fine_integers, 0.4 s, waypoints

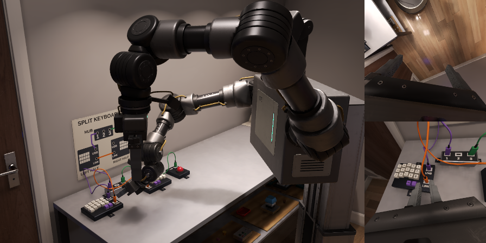R 652 -272 74, 67 -35 -65, -46 -89 0, 21. L 534 348 494, 0 0 -100, 0 100 0, 110. Base. Camera 487 1058 816, -7 -95 -30, -100 7 0
65249,-27154,7450,26149,-6400,11986,2064,53394,34789,49430,5,-31406,4,11000,0,0,0

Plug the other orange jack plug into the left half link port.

62705,-24633,14468,26926,-6635,10693,3580,53384,34798,49428,9,-31411,-4,11000,2,-5,1
